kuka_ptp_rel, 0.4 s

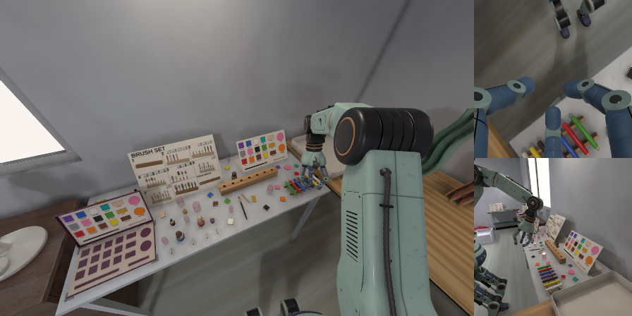R joints 22 33 80 -5 84 -51, 411 -201 198, -44 3 -90, 78 51 -37, 32, tips 0 -30 147, 18 11 147, -18 11 147. Torso joints 255. Base. Camera 56 193 730, 73 -15 -67, -20 -98 0

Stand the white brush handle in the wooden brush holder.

PTP_REL {A1 6.80, A2 11.66, A3 -12.72, A4 -1.04, A5 4.90, A6 8.52}
GRIP(14.9)
SET_thumb({thumb_x 0.0, thumb_y 6.3, thumb_z -0.9})
SET_index({index_x -2.9, index_y -1.9, index_z -0.9})
SET_middle({middle_x 2.9, middle_y -1.9, middle_z -0.9})
